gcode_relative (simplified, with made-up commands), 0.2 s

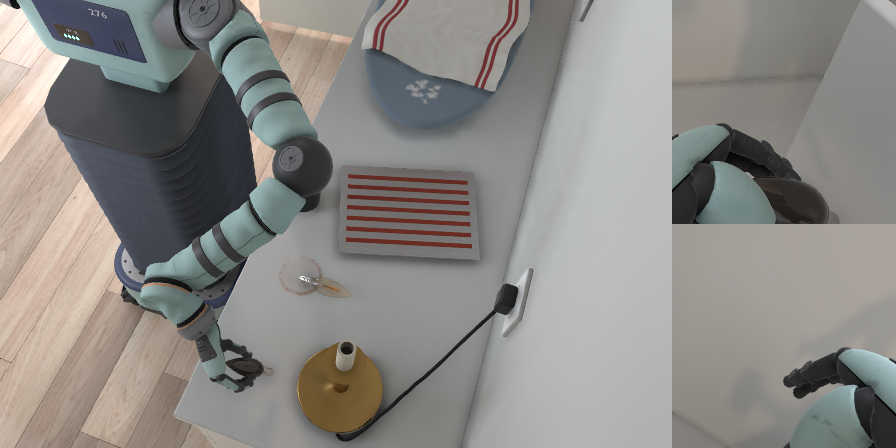R 370 -115 462, 29 96 -2, 94 -29 -19, 81, tips 13 -10 103, 18 89 104, 3 90 105. L 513 428 68, -25 62 -74, -93 -38 0, 26, tips 12 -19 104, 20 -58 105, 5 -58 105. Camera 766 620 1145, -46 -10 -88, -29 96 4

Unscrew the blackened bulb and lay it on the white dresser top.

T2 G91 G1 X1.0 Y-1.3 Z-8.1 A0.0 B0.0 C0.0 S11.3
